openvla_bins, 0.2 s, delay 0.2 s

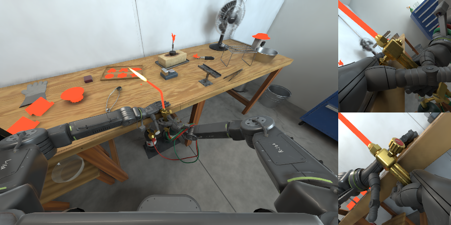R -68 64 616, -95 20 -25, -32 -75 58, 0, tips 19 54 91, 17 37 54, 5 33 53, -8 31 50, -17 29 46. L -55 19 654, 36 38 85, -68 73 -4, 81, tips 89 15 58, 26 -124 77, 4 -129 86, -15 -122 82, -33 -103 72. Base. Head 0 49. Camera 1241, 0 -66 -75

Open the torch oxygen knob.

128 128 128 128 128 128 0 128 128 128 128 128 128 128 128 128 128 128 128 128 128 128 128 128 128 128 128 128 255 128 128 128 120 128 129 128 128 128 128 128 128 128 128 128 128 128 128 128 128
